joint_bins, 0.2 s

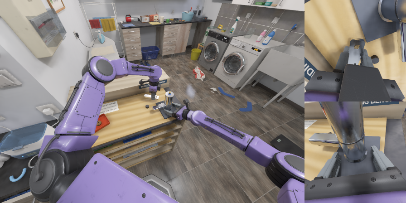R joints 77 21 76 79 -29 -9 112, 581 117 41, 33 86 -39, 93 -35 0, 78. L joints 116 23 31 68 -24 -72 -36, 617 262 63, 0 0 -100, -97 -25 0, 32. Torso joints 758. Base. Head 26 48. Camera 117 34 613, 60 29 -74, 44 -90 0

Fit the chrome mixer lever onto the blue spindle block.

128 128 128 128 128 128 128 212 147 124 126 133 142 112 157 67 128 128 128 128 128 128
